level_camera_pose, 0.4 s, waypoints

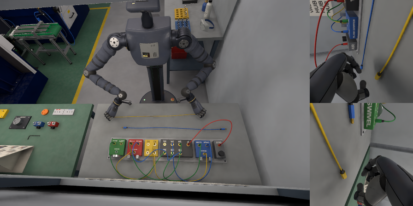R -465 1000 463, -80 60 0, 0 0 -100, 9, tips 17 30 106, 18 65 108, 7 43 74, -10 41 66, -21 39 60. L 302 999 462, 77 64 0, 0 0 100, 10, tips 18 -29 107, 17 -64 108, 7 -44 74, -10 -40 66, -21 -39 60. Base. Camera 1053, -7 87 49, 100 8 0
R384750366420560500500500400009t500500500i500500500m500500500r500500500l500500500 L575750366577564500500500600010t500500500i500500500m500500500r500500500l500500500 B500500500

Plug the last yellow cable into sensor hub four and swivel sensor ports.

R386762366420560496505500400010t501499500l501500500 L578762366576564492510500599010m500500499l499500500
